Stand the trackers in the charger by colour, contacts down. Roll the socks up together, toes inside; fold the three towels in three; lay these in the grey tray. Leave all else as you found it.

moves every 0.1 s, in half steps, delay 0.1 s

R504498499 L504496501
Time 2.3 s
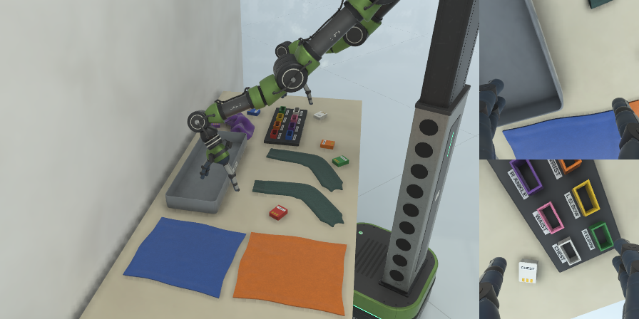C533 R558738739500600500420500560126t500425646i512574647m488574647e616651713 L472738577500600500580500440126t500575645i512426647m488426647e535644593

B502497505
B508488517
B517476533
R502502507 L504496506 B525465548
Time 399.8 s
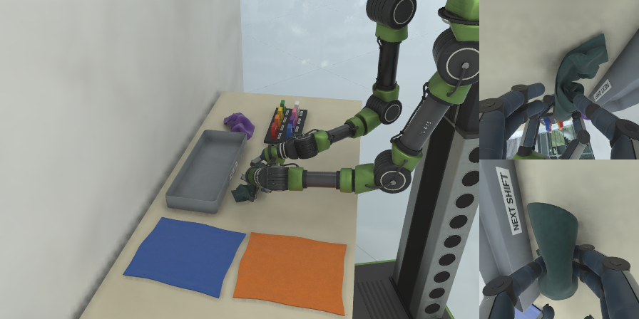C533 R507751601450586512583551479013t500484646i512513647m488514647e626697628 L506747582498574568408473527036t500527645i512474646m488474646e604693521

R501430504490522465500 L512482481504476539500
R498430506490526467500 L514482482501474536500
R497434510487530469500 L514482482500470534500
R494438513488534473500 L516482482496468532500
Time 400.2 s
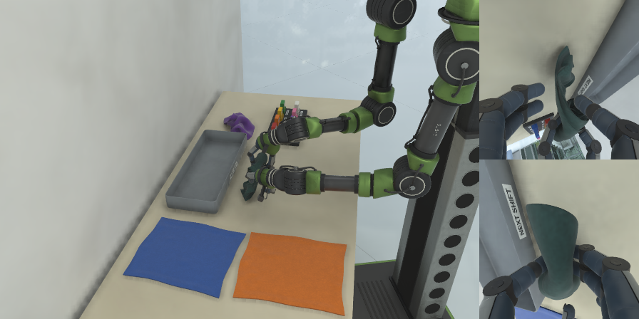C533 R507740602469594512588534466012t500484646i512513647m488514647e620697625 L507744579473570567413453514036t500527645i512474646m488474646e617696518

R491442514487536475500 L516484482493466529500
R491446516488538477500 L516484482490466524500
R491450516488538479500 L516482484488464519500
R490456518487538481500 L518482485485464514500
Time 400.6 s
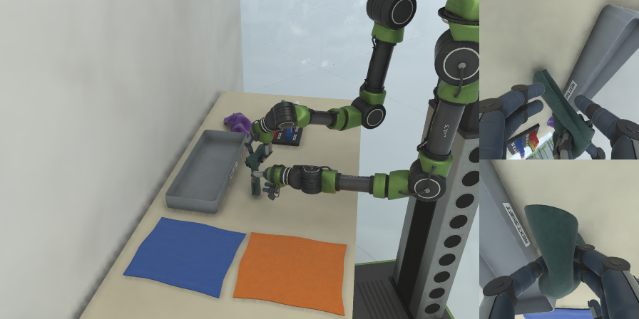C533 R506731605484598510582518446012t500485646i512513647m488514648e610696620 L508742576451566557420440501036t500527645i512474646m488474646e628697515

R488462519487538481500 L518482485482462509500
R487466521487538483500 L520482483479462500500
R487468521484540484500 L520484483477462493500
R489474522484540484500 L520484483477464486500
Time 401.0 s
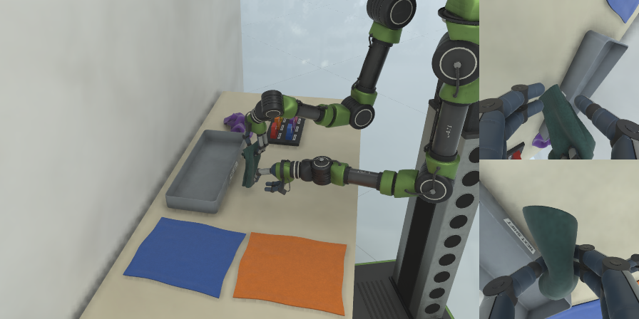C533 R504725608496600504570506429012t500485645i512513647m488514648e599695618 L511739573437568538424436490036t500527645i512474646m488474646e633697513

R488478524482540486500 L521484486476466482500
R490484524482540486500 L521484486478470476500
R490490526479538487500 L521484486480472470500
R490492526479538487500 L521484486481476467500
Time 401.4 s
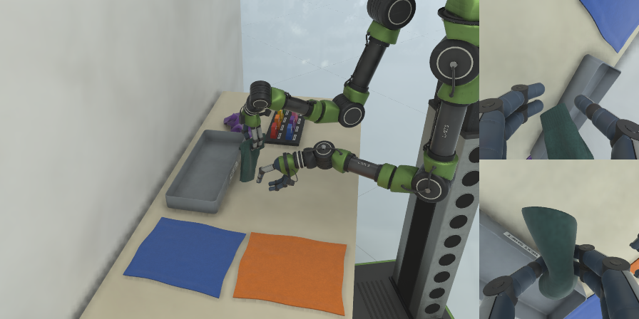C533 R502722611504600493552493415012t500485645i512513647m488514648e590692617 L513736570440578517420442483036t500527645i512474646m488474646e632697513

R489496528476538488500 L521484486482478465500
R488496530476536490500 L524484485483482461500
R490496530474536490500 L526484483484486459500
R490496532473536491500 L530484480486490460500
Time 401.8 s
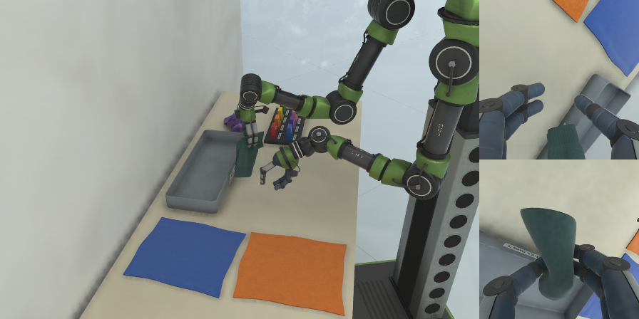C533 R500721616507598479533478408012t500485645i512513647m488514648e584690620 L517734567455590502412457478036t500527645i512474646m488474646e627697517

R490496532473536493500 L531482481489494463500
R489496534472536495500 L531484483492496472500
R491498533472536495500 L528488484495498482500
R491498535473536498500 L521492488
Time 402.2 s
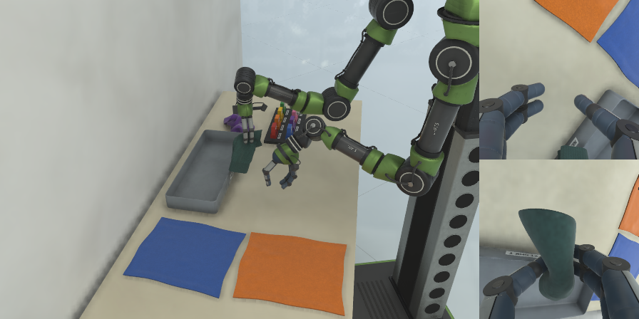C533 R498721621505593463512462408012t500485645i512513647m488514648e580689624 L522732564474596495407473477036t500527645i512474646m488474646e623696520

R491498535473536500500 L516494490499500496500
R491498535472536502500
R490498537472536502500
R490498537474536502500
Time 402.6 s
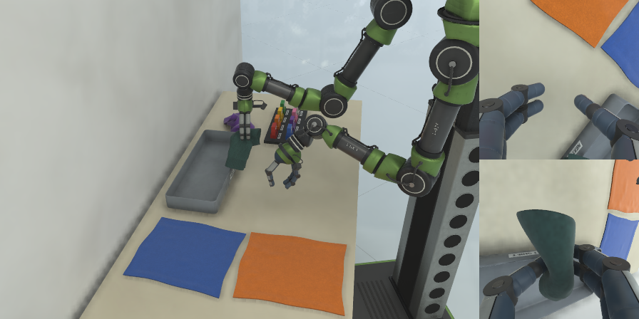C533 R496721626496586448494448415012t500485645i512513647m488514648e579688629 L524731562476597495406476477036t500527645i512474646m488474646e623697520

R490500537475538505500
R490500537477538505500
R492500537479540508500
R492498537480540508500
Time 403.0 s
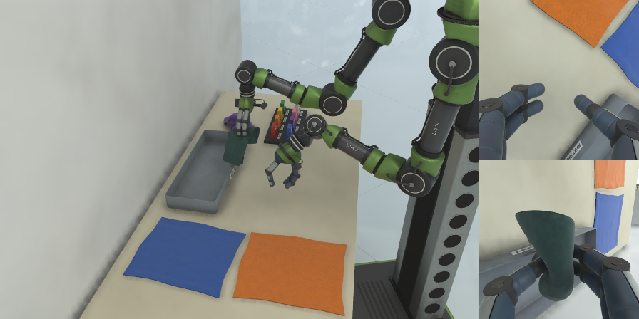C533 R493721632482577439478437426012t500485645i512513647m488514648e580688633 L524731562476597495406476477036t500527645i512474646m488474646e623697519

R492498537481542507500
R492500537485542508500
R492500537487544506500
R492498537492544506500
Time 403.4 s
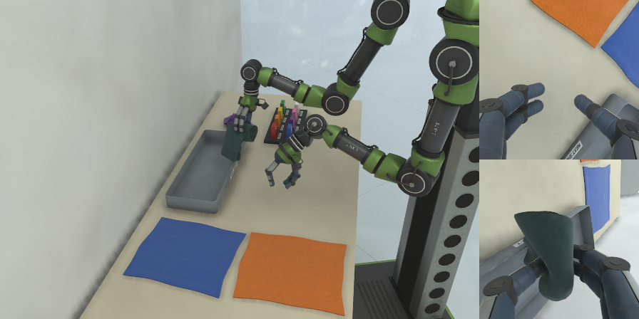C533 R491721639465570438465429439012t500485645i512513647m488514648e584690635 L524731562476597494406476477036t500527645i512474646m488474646e623697520

R493498535494544504500
R493500535497544503500
R491500535497546503500
R491502533497546501500
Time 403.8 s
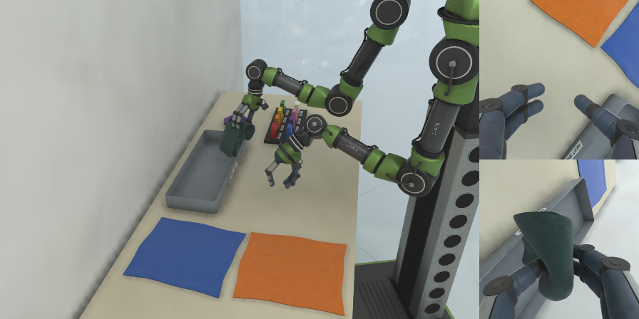C533 R489721645448567447453426452012t500485645i512513647m488514647e588691636 L524731562476597494406476477036t500527645i512474646m488474646e623697520

R493504534497546501500
R493506534499546502500
R493504535499546502500
R493506534499546502500
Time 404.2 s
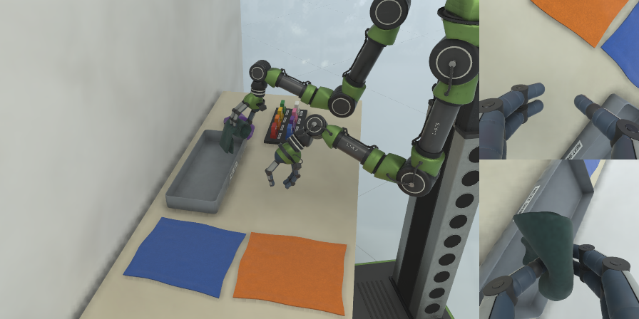C533 R487722651436566461443425466012t500485645i512513647m488514647e591692635 L524731562476597494406476477036t500527645i512474646m488474646e623697520

R493506534499546502500
R493508534499546502500
R491508533499546502500
R491510533499544502500
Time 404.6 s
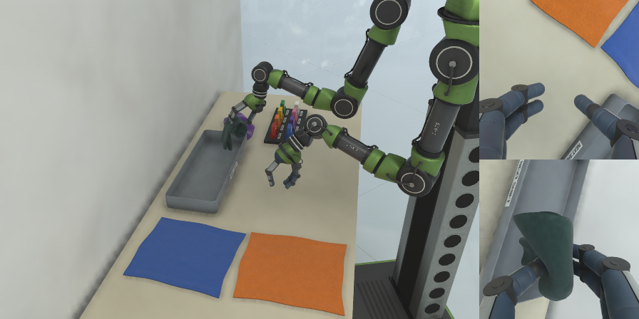C533 R485723658427565479437424482012t500485645i512513647m488514647e593693635 L524731562476597494406476477036t500527645i512474646m488474646e623697520

R492510531500544500500
R492510531500544500500
R494510532500544500500
R493508527502540501500
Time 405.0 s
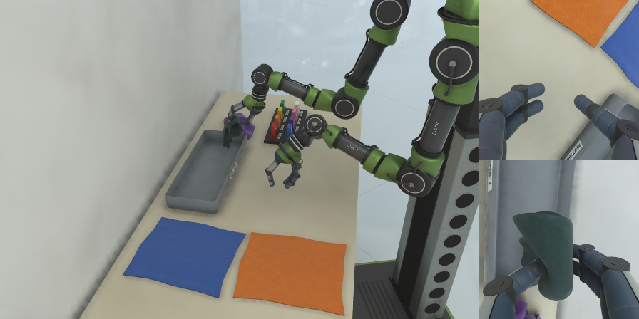C533 R484725663424565495435424496012t500485645i512513647m488514647e593693634 L524731562476597494406476477036t500527645i512474646m488474646e623697520

R495508523501532503500
R497506516500524500500
R499502510500516500500
R501500504500510500500
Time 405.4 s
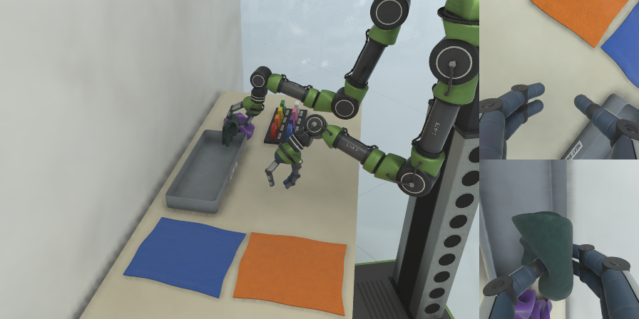C533 R482727668425565511436424510012t500485646i512513647m488514647e593693634 L524731562476597494406476477036t500527645i512474646m488474646e623697520

R501498503
hold
hold
hold
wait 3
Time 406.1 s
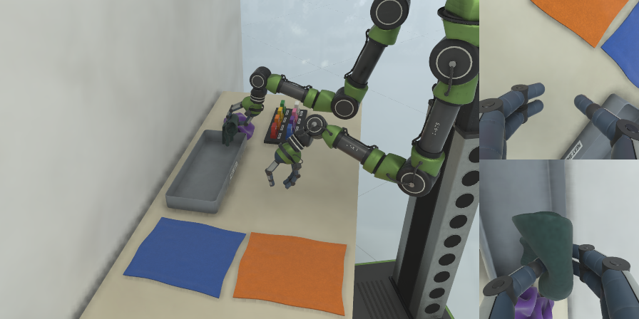C533 R482727669425565514436424512012t500485646i512513647m488514647e593693634 L524731562476597494406476477036t500527645i512474646m488474646e623697520

R503496497
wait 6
R501500496
R499508496
R497520491499502502500
R494534487501502504500
